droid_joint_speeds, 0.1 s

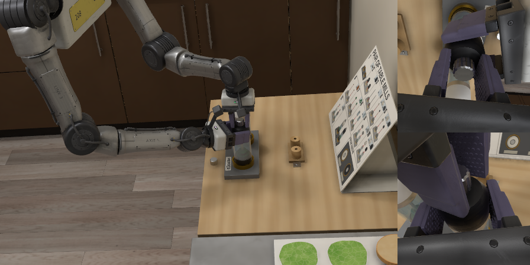R joints 8 4 -38 71 -28 6 36, 504 35 982, 77 62 -18, 63 -78 0, 55. L joints 23 -6 -26 77 5 -100 127, 504 34 1022, 0 -1 -100, -98 -18 0, 33. Torso joints 638. Base. Camera 998 -1519 2127, -31 76 -57, 95 30 -11

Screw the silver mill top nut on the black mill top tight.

[0.00, 0.02, -0.02, 0.04, 0.00, -0.03, 0.01, 0.52, -0.08, -0.16, 0.24, 0.05, -0.27, 0.00, 1.18, 0.65, -0.008, 0.000, 0.000, 0.00]
